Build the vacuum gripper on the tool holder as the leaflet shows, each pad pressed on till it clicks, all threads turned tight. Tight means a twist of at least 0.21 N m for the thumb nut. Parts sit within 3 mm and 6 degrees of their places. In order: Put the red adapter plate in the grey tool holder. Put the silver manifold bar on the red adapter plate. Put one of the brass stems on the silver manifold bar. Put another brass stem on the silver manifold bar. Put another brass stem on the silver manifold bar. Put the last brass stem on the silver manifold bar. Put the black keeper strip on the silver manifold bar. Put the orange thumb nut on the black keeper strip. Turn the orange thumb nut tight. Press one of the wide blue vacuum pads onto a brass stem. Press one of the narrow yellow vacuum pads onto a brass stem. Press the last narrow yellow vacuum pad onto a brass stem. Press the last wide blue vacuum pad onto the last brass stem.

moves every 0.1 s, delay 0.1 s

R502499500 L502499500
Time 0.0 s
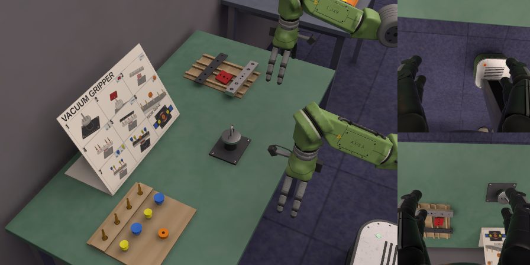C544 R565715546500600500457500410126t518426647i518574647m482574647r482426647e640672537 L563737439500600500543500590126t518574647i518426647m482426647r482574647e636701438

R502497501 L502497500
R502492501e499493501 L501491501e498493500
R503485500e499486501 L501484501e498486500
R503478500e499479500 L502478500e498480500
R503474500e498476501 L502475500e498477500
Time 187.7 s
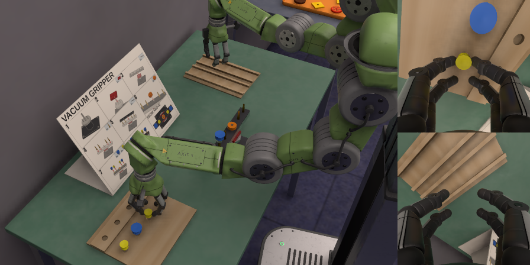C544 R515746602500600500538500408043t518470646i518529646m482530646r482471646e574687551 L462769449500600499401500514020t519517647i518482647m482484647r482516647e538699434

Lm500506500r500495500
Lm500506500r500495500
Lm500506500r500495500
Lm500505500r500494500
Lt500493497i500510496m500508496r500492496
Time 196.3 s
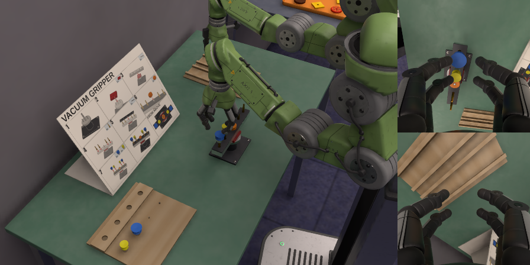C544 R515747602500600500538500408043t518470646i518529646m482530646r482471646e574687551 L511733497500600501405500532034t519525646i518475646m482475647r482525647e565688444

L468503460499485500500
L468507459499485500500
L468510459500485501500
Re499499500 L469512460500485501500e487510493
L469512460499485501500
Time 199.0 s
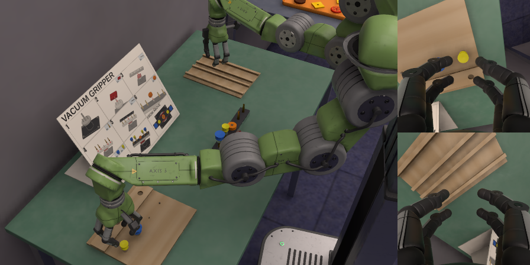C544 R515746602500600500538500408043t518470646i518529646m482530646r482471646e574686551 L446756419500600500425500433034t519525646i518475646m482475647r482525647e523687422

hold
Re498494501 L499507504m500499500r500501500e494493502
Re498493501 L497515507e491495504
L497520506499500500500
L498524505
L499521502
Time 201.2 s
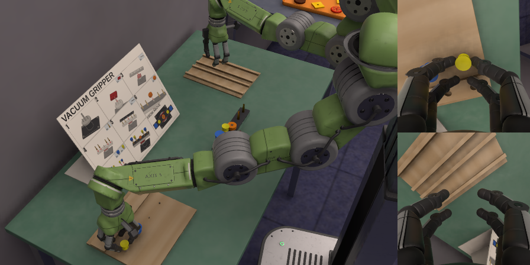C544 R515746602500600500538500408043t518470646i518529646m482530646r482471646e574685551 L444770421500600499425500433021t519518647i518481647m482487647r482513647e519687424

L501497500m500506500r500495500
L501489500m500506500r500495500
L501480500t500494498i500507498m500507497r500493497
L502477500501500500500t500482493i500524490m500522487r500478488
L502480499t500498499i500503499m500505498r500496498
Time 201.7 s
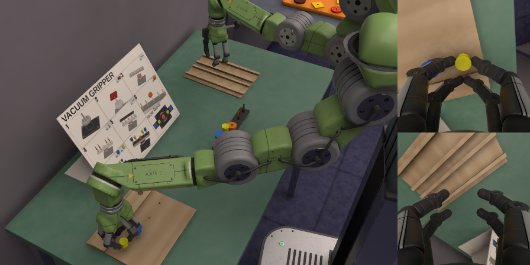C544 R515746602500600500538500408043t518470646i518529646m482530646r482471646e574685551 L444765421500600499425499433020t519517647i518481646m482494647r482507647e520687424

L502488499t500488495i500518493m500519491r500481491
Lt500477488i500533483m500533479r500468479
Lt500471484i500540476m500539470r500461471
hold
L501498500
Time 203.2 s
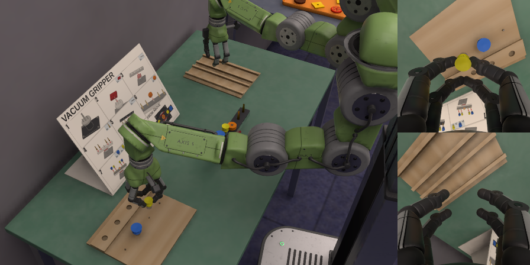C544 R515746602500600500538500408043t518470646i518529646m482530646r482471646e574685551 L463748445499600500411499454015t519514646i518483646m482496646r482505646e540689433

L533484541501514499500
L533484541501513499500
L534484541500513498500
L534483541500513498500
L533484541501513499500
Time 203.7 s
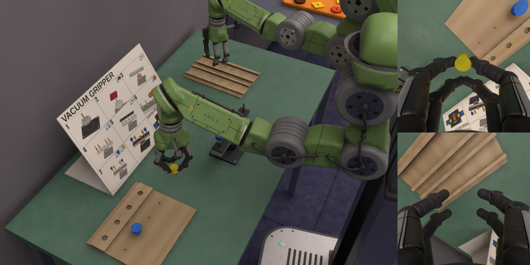C544 R515746602500600500538500408043t518470646i518529646m482530646r482471646e574685551 L481739467499600500403499478015t519514646i518483646m482496646r482505646e553689438

L533484541501513499500
L534485541500513499500
L534486542500514499500
L534490542501514499500
L535494543501514499500
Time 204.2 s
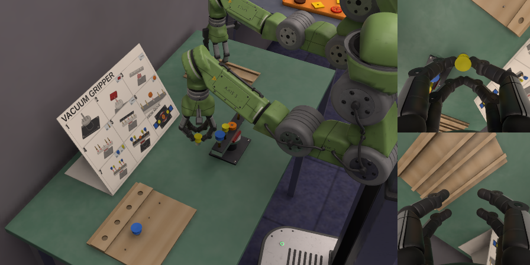C544 R515746602500600500538500408043t518470646i518529646m482530646r482471646e574685551 L499731490499600499400499502015t519514646i518483646m482496646r482505646e560685444

L535496543500513499500
L535496542500513499500
L535497542501514499500
L535497542501514499500
L533497539501513500500
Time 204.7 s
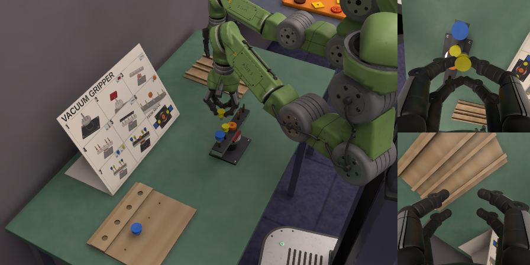C544 R515747602500600500538500408043t518470646i518529646m482530646r482471646e574685551 L518729513500600499404500528015t519514646i518483646m482496646r482505646e563682453

L530497535501511500500
L523498527501509500500
L516500519501506500500
L510506511501504499500
L506511505
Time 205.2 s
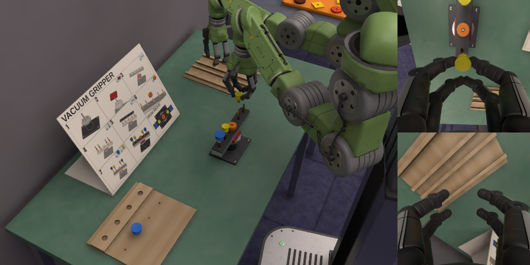C544 R515747602500600500538500408043t518470646i518529646m482530646r482471646e574685551 L532728531500600499411500545015t519514646i518483646m482496646r482505646e565680463

L503508501501501500500
hold
hold
hold
hold
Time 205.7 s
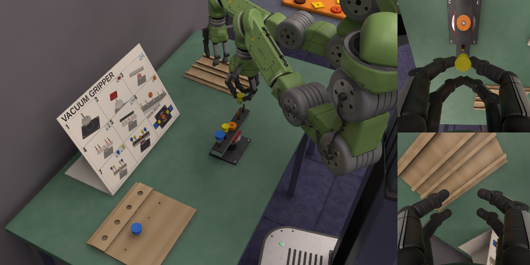C544 R515746602500600500538500408043t518470646i518529646m482530646r482471646e574685551 L534731533500600500412500547015t519514646i518483646m482496646r482505646e565682463

hold
L500499497
hold
hold
hold
L501508499
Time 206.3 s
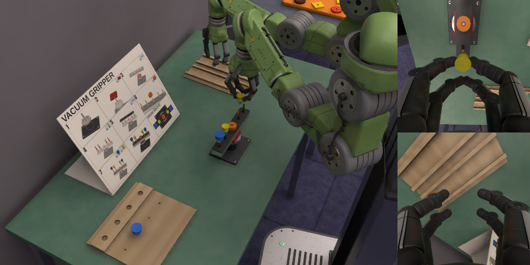C544 R515747602500600500538500408043t518470646i518529646m482530646r482471646e574685551 L534731532500600500412500547015t519514646i518483646m482496646r482505646e565682463

L501516499
L501519498
L501519498
L501514498
L501508499
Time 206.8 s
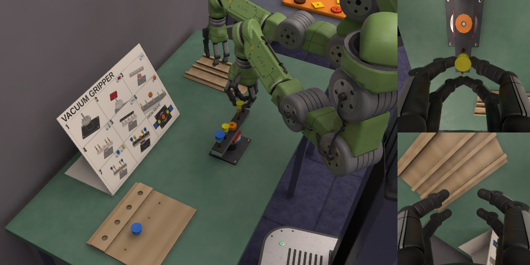C544 R515747602500600500538500408043t518470646i518529646m482530646r482471646e574685551 L534740532500600500412501547015t519514646i518483646m482496646r482505646e565686462

L501504499
hold
L501501498
hold
hold
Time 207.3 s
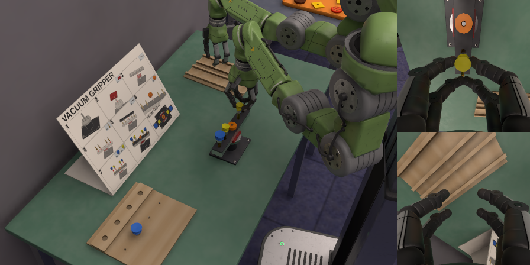C544 R515746602500600500538500408043t518470646i518529646m482530646r482471646e574685551 L534741532500600500412500547014t519514645i518483646m482496646r482505646e566687462

L501503499
L501506499
L501507498
L501508498
L501509498500500499500
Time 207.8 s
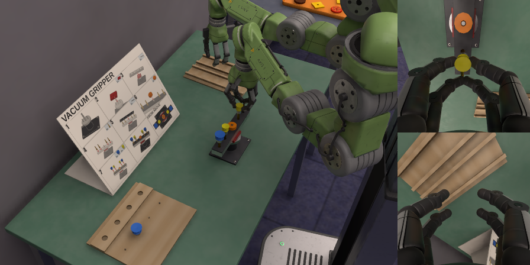C544 R515746602500600500538500408043t518470646i518529646m482530646r482471646e574685551 L534742532500600500412500547014t519513645i518483645m482496646r482505646e566687462

L501510498
L501510498
hold
L501503497
L501500497
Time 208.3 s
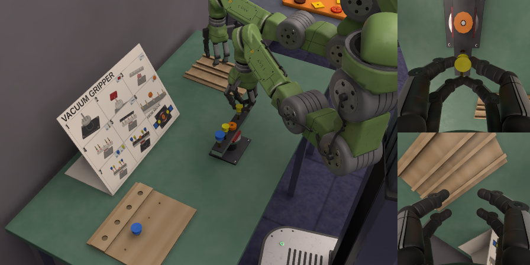C544 R515746602500600500538500408043t518470646i518529646m482530646r482471646e574685551 L534743532500600500412500547014t519513645i518483645m482496646r482505646e565688463

L501498498
L501497499
L501497499
L501497498
hold
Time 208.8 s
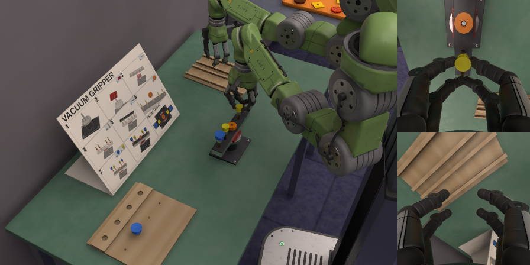C544 R515747602500600500538500408043t518470646i518529646m482530646r482471646e574685551 L534743532501600500412501547014t519514645i518483645m482496646r482505646e566688462

hold
Lt500479490i500531484m500531480r500469480
Lt500493497i500511496m500511495r500488495
Lt500501500i500500501m500499500r500501500
Li500499500
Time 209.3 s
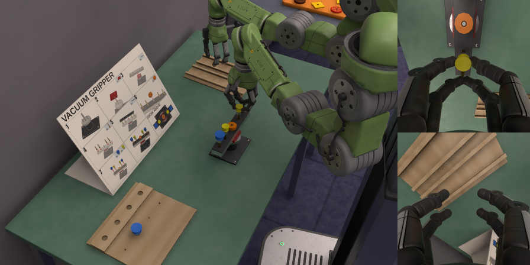C544 R515747602500600500538500408043t518470646i518529646m482530646r482471646e574685551 L534743532501600500412501547016t519515646i518483646m482495646r482506646e566688462

Lt500501499i500499499m500499499r500501499
Lt500501499i500499499m500499499r500501499
Lt500505500i500495500m500494500r500506500
Lt500511500i500489500m500484500r500516500
Lt500509501i500491501m500484501r500516501
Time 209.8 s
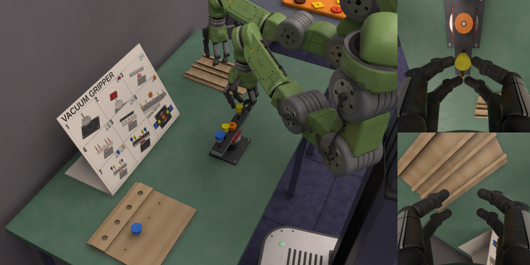C544 R515747602500600500538500408043t518470646i518529646m482530646r482471646e574685551 L534742532501600500412501547026t519520646i518478646m482490646r482511646e566687462

Lt500504500i500496500m500488500
L501498499t500499500i500501500m500494500
L500490498t500498500i500503500
L499481497i500503500
L495479491500499500500
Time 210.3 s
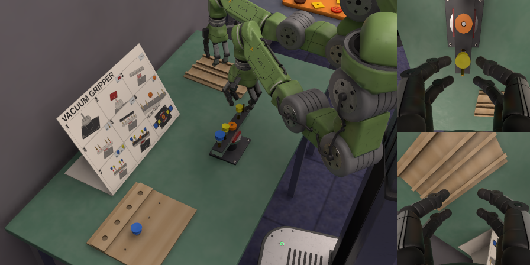C544 R515747602500600500538500408043t518470646i518529646m482530646r482471646e574685551 L534739532501600500412501547036t519525646i518473646m482475646r482525647e566687462

L491482485500498500500
L485489479500496500500
L481495473500496500500
L475499465500495500500
L470500460500494500500
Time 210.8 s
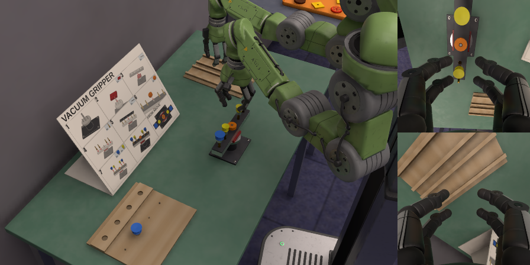C544 R515747602500600500538500408043t518470646i518529646m482530646r482471646e574685551 L526733522501600501409500542034t519525646i518475646m482475646r482525647e564684457

L468500457499494500500
L467499456499494500500
L467499455499494501500
L467501455499493501500
L467505456500493500500
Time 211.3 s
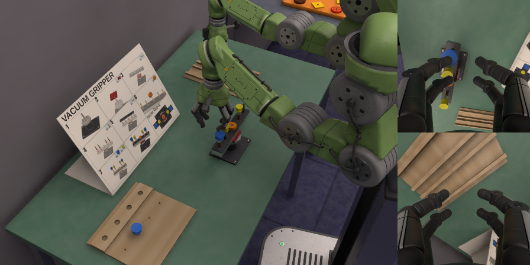C544 R515747602500600500538500408043t518470646i518529646m482530646r482471646e574685551 L507733499501600500405501531034t519525646i518475646m482475646r482525647e562686447

L467509457500494500500
L468512457499494501500
L469514457499494501500
L469515458499494501500
L469515458499493501500
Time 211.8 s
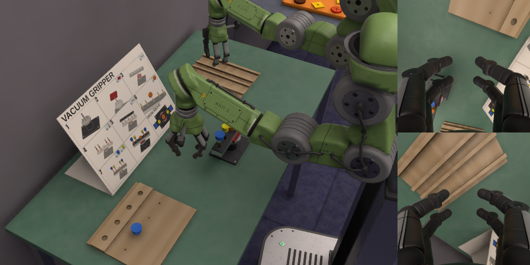C544 R515747602500600500538500408043t518470646i518529646m482530646r482471646e574685551 L489739476501600501402501520034t519525646i518475646m482475646r482525647e557689440

L468515457500493501500
L468515458500494501500
L468515458499494502500
L469515459499494502500
L469515459500494501500
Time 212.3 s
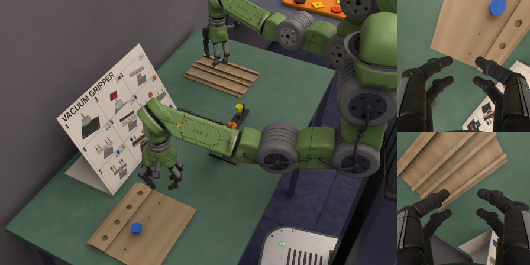C544 R515746602500600500538500408043t518470646i518529646m482530646r482471646e574685551 L471748453501600500400501508034t519525646i518475646m482475646r482525647e546692435

L469514459500494501500
L473512464499494502500
L478510471499496502500
L485507480499497501500
L491504487500498501500
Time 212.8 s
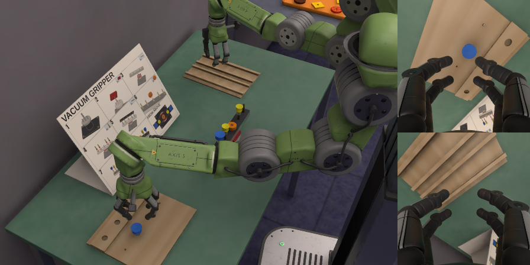C544 R515746602500600500538500408043t518470646i518529646m482530646r482471646e574685551 L456755434501600500400501498034t519525646i518475646m482475646r482525647e534691429

L496501494
hold
L501500501
hold
L501501501t500504500i500497500m500497500r500504500
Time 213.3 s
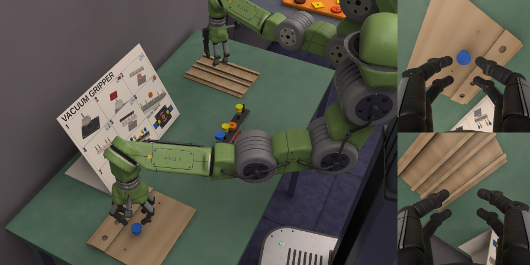C544 R515746602500600500538500408043t518470646i518529646m482530646r482471646e574685551 L454756432500600500400500497034t519525646i518475646m482475646r482525647e531691428

L501506504i500496500m500496500
L501514507499500500500
L501520507
L501524506500500501500
L501522503
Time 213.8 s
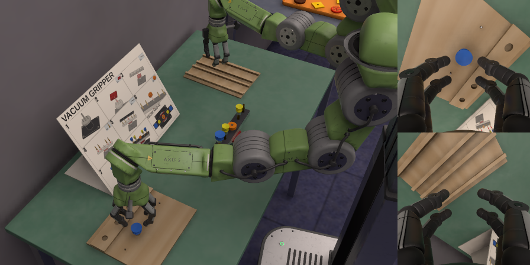C544 R515746602500600500538500408043t518470646i518529646m482530646r482471646e574685551 L454763435500600499400500497042t519529646i518471646m482471646r482529647e531692429

L501516501
L501508500
hold
hold
hold
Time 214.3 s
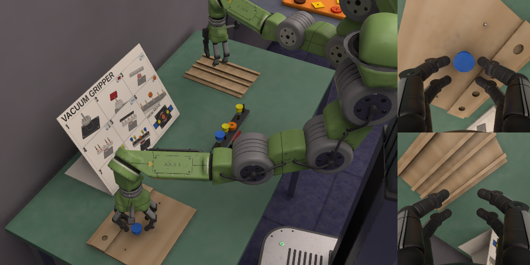C544 R515746602500600500538500408043t518470646i518529646m482530646r482471646e574685551 L454770436500600500400500497042t519529646i518471646m482471646r482529647e531695430

hold
hold
L501499500
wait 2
L502500499t500498500i500502500m500503500r500497500
Lt500496500i500504500m500505500r500495500
Li500504500r500495500
L501499499t500496500i500504500m500505500r500495500
Lt500496500i500504500m500505500r500495500
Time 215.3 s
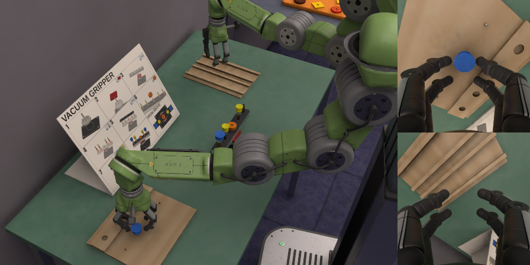C544 R515746602500600500538500408043t518470646i518529646m482530646r482471646e574685551 L454770436500600500400500497035t519525646i518474646m482475646r482525647e531695430

Lt500496500i500504500m500505500r500495500
Lt500496500i500504500m500505500r500495500
Lt500501500i500501500m500505500r500495500
Li500499500m500505500r500495500
Lm500505500r500495500
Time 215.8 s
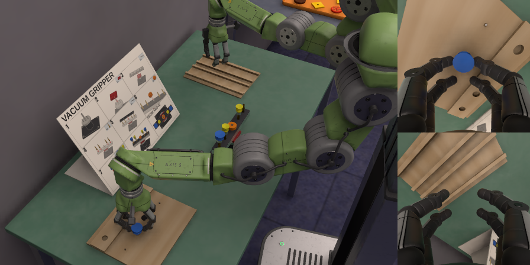C544 R515746602500600500538500408043t518470646i518529646m482530646r482471646e574685551 L454770435500600500400500497028t519522646i518477647m482482646r482518647e531695430

Lm500505500r500495500
L501498499m500505500r500494500
L501490499m500505500r500494500
L501481500t500501500m500505500r500494500
L501477500m500505500r500494500
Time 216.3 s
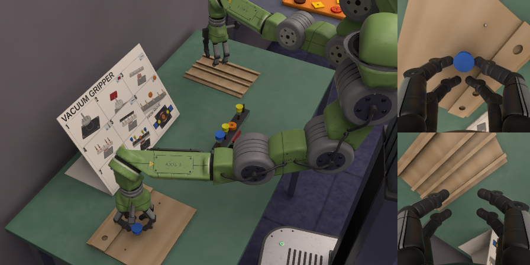C544 R515746602500600500538500408043t518470646i518529646m482530646r482471646e574685551 L454768435500600500400500497030t519523646i518476647m482489647r482510647e531695430

L502480500m500505500
L501488500t500489497i500516495m500514493r500485492
L501496499t500499500i500502500m500503499r500498499
Lt500497501i500503501
Lt500499502i500500502m500503500
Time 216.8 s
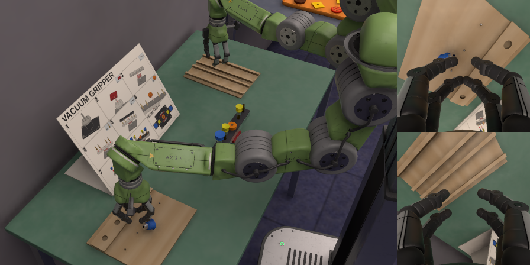C544 R515746602500600500538500408043t518470646i518529646m482530646r482471646e574685551 L454760435499600500400499497017t519518645i518484644m482493647r482505647e532692430

Li500503501
Lt500495500i500505500
Lt500494500i500505500m500503499
Lt500495500i500505500
Lt500495500i500505500
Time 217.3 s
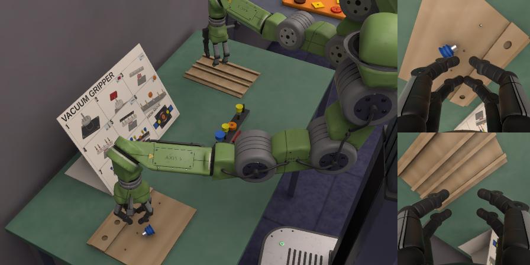C544 R515746602500600500538500408043t518470646i518529646m482530646r482471646e574685551 L454760435500600500400500497011t519514647i518486647m482493648r482507648e532692430

Lt499495500i500505500
Lt499499500i500501500m500497499r500503499
Lt500506500i500494500m500491499r500509499
Lt500513500i500488500m500486499r500514499
Lt500516500i500484500m500483500r500517500
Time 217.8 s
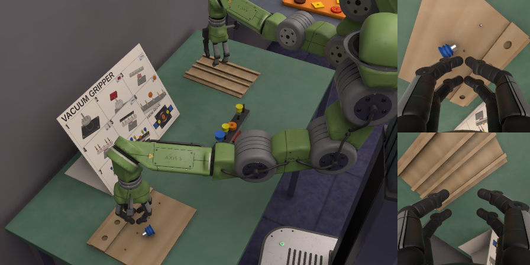C544 R515746602500600500538500408043t518470646i518529646m482530646r482471646e574685551 L454760435500600500400500497005t518511647i518490647m482491647r482509647e532692430

Lt500517500i500482500m500482500r500518500
Lt500512500i500486500m500486500r500514500
Lr500508500
hold
hold
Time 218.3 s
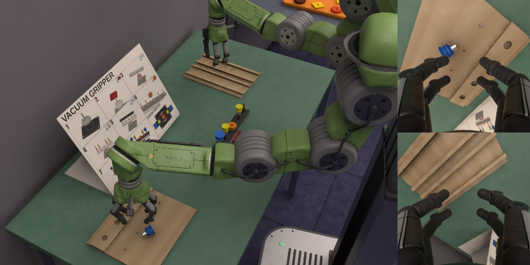C544 R515746602500600500538500408043t518470646i518529646m482530646r482471646e574685551 L454760435500600500400500497048t518532647i518468647m482468647r482532647e532692430

hold
L501490500500498500500t500498500i500501500m500501500r500499500
L501483500500495500500t500497499i500504499m500504499r500496499
L502486499500485500500t500489498i500516497m500515497r500485497
L503492499499474499500t500497500i500504500m500503500r500497500
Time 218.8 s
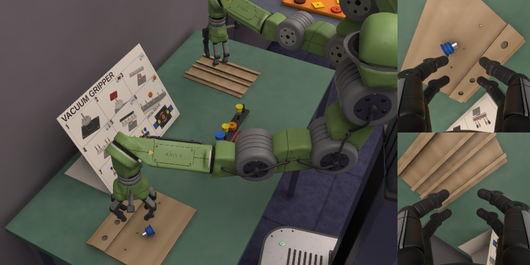C544 R515746602500600500538500408043t518470646i518529646m482530646r482471646e574685551 L454756435499600500400499490044t518530646i518470646m482470646r482530646e532691430

L502496499499466499500t500502501i500497501m500498501r500503501
L502498499499463500500t500505501
L502499499499461499500
L502499499500460499500
L502499498500460499500
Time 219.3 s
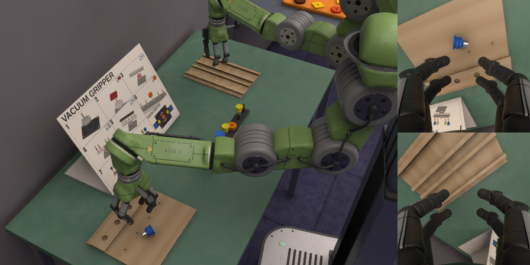C544 R515746602500600500538500408043t518470646i518529646m482530646r482471646e574685551 L455754435502600498428500430044t518530647i518470647m482471646r482530646e531688430

L503499498499461499500
L502499499499461499500
L502499499500460499500
L502499498500461499500
L503499498500461499500
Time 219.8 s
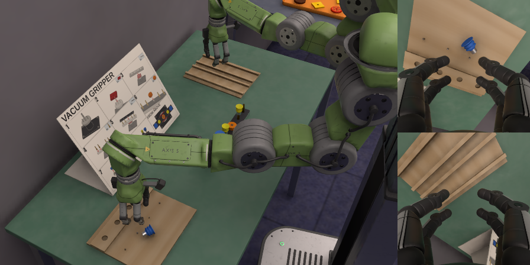C544 R515746602500600500538500408043t518470646i518529646m482530646r482471646e574685551 L456754435505600500495500400044t518530647i518470647m482471646r482530647e530684430

L503499499500460499500
L503499499501460499500
L502499498501461500500
L502499498501461500500
L503499498501461499500
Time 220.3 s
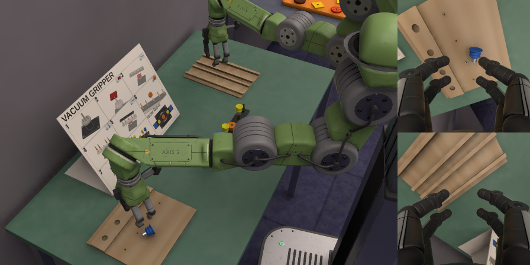C544 R515746602500600500538500408043t518470646i518529646m482530646r482471646e574685551 L456754434505600503559500419044t518530647i518470647m482471646r482530647e530680428

L503499499501460499500
L503499499501460499500
L503499498501461500500
L503499498501461500500
L503499499501461500500
